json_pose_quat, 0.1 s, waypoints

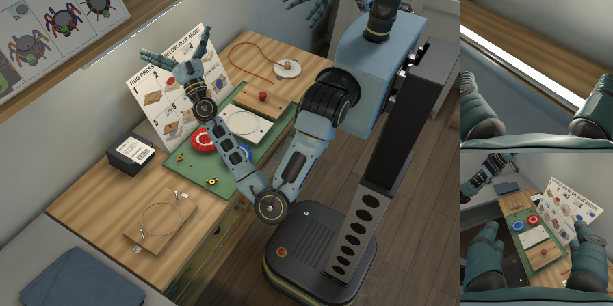R 354 -185 407, 39 80 -46, 89 -45 -3, 112, tips 19 -66 131, 19 66 131, -19 66 131, -19 -66 131. L 520 245 480, 76 -42 50, 54 84 -11, 112, tips 19 94 113, 19 -92 115, -19 -92 115, -19 95 113. Base. Camera -142 972 1141, 36 -54 -76, -83 -55 0
{"right": {"position": [0.354, -0.185, 0.407], "rotation": [0.286, -0.731, -0.439, -0.437], "gripper": 0.112, "thumb": [0.019, -0.066, 0.131], "index": [0.019, 0.066, 0.131], "middle": [-0.019, 0.066, 0.131], "ring": [-0.019, -0.066, 0.131]}, "left": {"position": [0.520, 0.245, 0.480], "rotation": [0.822, 0.096, 0.491, -0.270], "gripper": 0.112, "thumb": [0.019, 0.094, 0.113], "index": [0.019, -0.092, 0.115], "middle": [-0.019, -0.092, 0.115], "ring": [-0.019, 0.095, 0.113]}, "base": [0.000, 0.000, 0.000]}

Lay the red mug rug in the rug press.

{"right": {"position": [0.353, -0.185, 0.407], "rotation": [0.286, -0.731, -0.440, -0.437]}, "left": {"position": [0.506, 0.141, 0.390], "rotation": [0.779, 0.373, 0.480, -0.151], "index": [0.019, -0.093, 0.113], "middle": [-0.019, -0.093, 0.113]}, "base": [0.000, 0.000, -0.001]}
